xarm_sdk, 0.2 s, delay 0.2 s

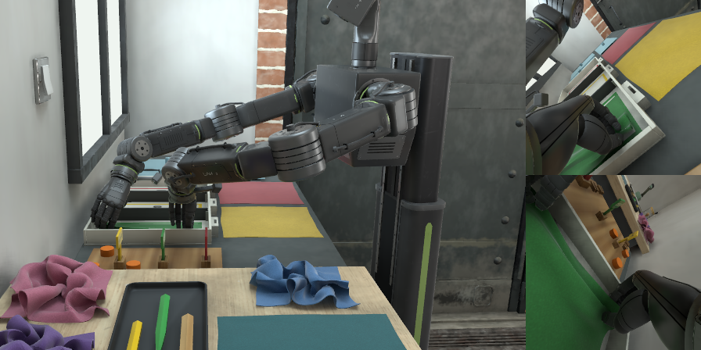R 689 -3 30, 34 -6 -94, 22 98 2, 7, tips 13 27 104, 18 46 106, 2 48 106, -11 50 103, -25 51 93. L 503 43 32, 0 -2 -100, 15 99 -2, 5, tips 13 -32 104, 18 -50 105, 3 -50 105, -11 -50 103, -25 -50 93. Base. Camera 681 1340 501, -26 -93 -25, -97 26 3
right.set_servo_cartesian([688.6, -3.3, 30.1, 178.8, 19.9, 166.9])
right.set_gripper_position(77)
right.move_thumb(12.9, 27.1, 103.7)
right.move_index(18.3, 46.0, 105.9)
right.move_middle(2.5, 48.0, 105.6)
right.move_ring(-11.3, 49.6, 102.7)
right.move_little(-25.0, 51.0, 93.0)
left.set_servo_cartesian([502.9, 43.2, 31.9, -179.0, 0.0, 171.2])
left.set_gripper_position(50)
left.move_thumb(12.8, -32.3, 103.6)
left.move_index(17.8, -49.6, 104.8)
left.move_middle(3.5, -49.8, 105.0)
left.move_ring(-11.3, -50.1, 103.0)
left.move_little(-24.9, -50.4, 92.9)
base.move(0.0, 0.0, 0.0)

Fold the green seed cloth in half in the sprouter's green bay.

right.set_servo_cartesian([689.4, -0.7, 30.0, 178.8, 20.0, 166.9])
right.set_gripper_position(284)
right.move_thumb(12.7, 20.0, 104.2)
right.move_index(17.7, 59.6, 105.7)
right.move_middle(3.2, 57.7, 105.3)
right.move_ring(-10.3, 59.3, 101.8)
right.move_little(-24.2, 60.6, 92.1)
left.set_servo_cartesian([502.6, 41.4, 33.3, -179.0, 0.0, 171.3])
left.set_gripper_position(214)
left.move_thumb(12.8, -22.4, 104.3)
left.move_index(18.0, -55.8, 105.4)
left.move_middle(3.4, -56.1, 105.2)
left.move_ring(-10.2, -55.5, 101.8)
left.move_little(-23.4, -57.9, 91.9)
base.move(0.0, 0.1, 0.0)
